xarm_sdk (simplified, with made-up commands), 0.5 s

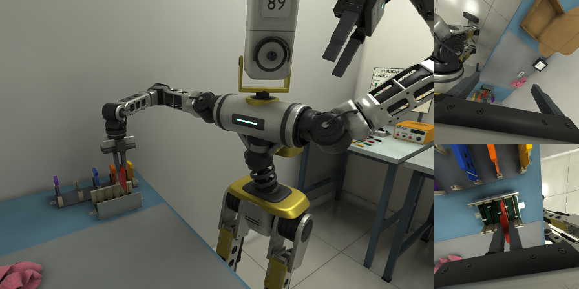R 321 -410 155, 0 0 -100, -98 19 0, 11. L 213 265 547, 31 -23 -92, 94 19 27, 110. Base. Camera 720 447 561, -69 -64 -33, -69 73 1
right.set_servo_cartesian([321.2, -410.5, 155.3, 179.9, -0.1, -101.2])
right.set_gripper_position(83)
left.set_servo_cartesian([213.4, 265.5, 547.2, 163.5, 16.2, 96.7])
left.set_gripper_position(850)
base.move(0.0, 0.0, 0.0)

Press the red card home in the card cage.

right.set_servo_cartesian([320.9, -411.4, 110.3, 179.9, -0.2, -101.2])
right.set_gripper_position(1)
left.set_servo_cartesian([213.6, 265.5, 547.0, 163.5, 16.2, 96.7])
base.move(-0.2, 0.0, 0.0)
